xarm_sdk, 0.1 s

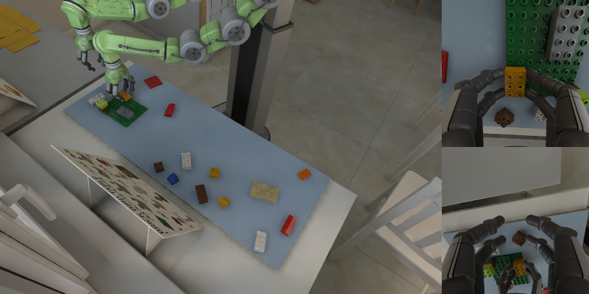R 596 -236 102, 0 0 -100, -98 -18 0, 32, tips 18 -24 147, 18 24 147, -18 24 146, -18 -24 147. L 556 -68 44, -1 1 -100, 93 38 0, 29, tips 18 22 146, 18 -23 147, -18 -23 146, -18 22 146. Base. Camera 747 880 919, -36 -46 -81, -83 56 6
right.set_servo_cartesian([596.2, -236.0, 102.5, -179.9, 0.0, -79.7])
right.set_gripper_position(216)
right.move_thumb(18.2, -23.6, 146.6)
right.move_index(18.4, 24.4, 146.8)
right.move_middle(-18.4, 23.8, 146.5)
right.move_ring(-18.4, -24.2, 146.7)
left.set_servo_cartesian([556.5, -67.6, 43.6, -179.8, -0.9, 112.3])
left.set_gripper_position(195)
left.move_thumb(18.3, 21.8, 145.8)
left.move_index(18.4, -23.1, 146.7)
left.move_middle(-18.4, -23.1, 146.4)
left.move_ring(-18.4, 21.6, 146.0)
base.move(0.0, 0.0, 0.0)

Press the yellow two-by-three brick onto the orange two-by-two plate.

right.set_servo_cartesian([596.0, -235.8, 102.5, -179.9, 0.0, -79.6])
right.move_index(18.4, 24.5, 147.0)
right.move_middle(-18.4, 23.7, 146.4)
right.move_ring(-18.4, -24.3, 146.9)
left.set_servo_cartesian([555.9, -67.6, 42.0, -179.7, -1.0, 112.2])
left.set_gripper_position(206)
left.move_thumb(18.3, 22.8, 145.8)
left.move_index(18.4, -25.1, 146.7)
left.move_middle(-18.4, -25.1, 146.4)
left.move_ring(-18.4, 22.5, 146.0)
base.move(-0.1, 0.1, 0.0)
